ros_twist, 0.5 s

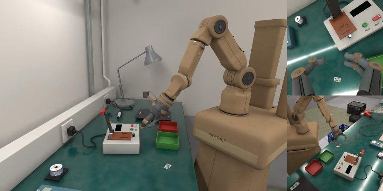R 396 -166 127, 41 -38 -83, -85 -48 -20, 37, tips 0 -27 108, 10 25 109, -10 25 109. Camera 779 336 422, -58 -78 -25, -81 59 3

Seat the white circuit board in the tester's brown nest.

twist: {linear: {x: -0.030, y: 0.099, z: -0.055}, angular: {x: -0.06, y: 0.27, z: -0.17}}
gripper: {position: 0.038}
thumb: {thumb_x: 0.000, thumb_y: 0.000, thumb_z: 0.000}
index: {index_x: 0.000, index_y: 0.000, index_z: 0.000}
middle: {middle_x: 0.000, middle_y: 0.000, middle_z: 0.000}
